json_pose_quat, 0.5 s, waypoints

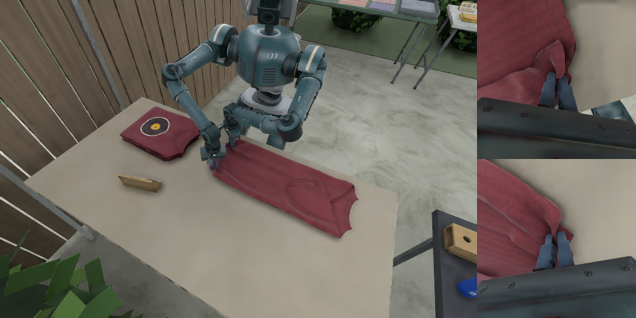R 457 -32 817, 0 0 -100, 62 -78 0, 7. L 285 -37 817, 0 0 -100, -61 -79 0, 7. Base. Camera 991 367 1661, -57 -29 -77, -48 88 2
{"right": {"position": [0.457, -0.032, 0.817], "rotation": [0.001, -0.944, -0.329, 0.000], "gripper": 0.007}, "left": {"position": [0.285, -0.037, 0.817], "rotation": [0.002, 0.947, -0.322, 0.000], "gripper": 0.007}, "base": [0.000, 0.000, 0.000]}

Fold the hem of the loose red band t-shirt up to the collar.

{"right": {"position": [0.455, -0.030, 0.814], "rotation": [0.005, -0.945, -0.328, 0.003]}, "left": {"position": [0.288, -0.034, 0.814], "rotation": [-0.002, 0.946, -0.323, -0.002]}}
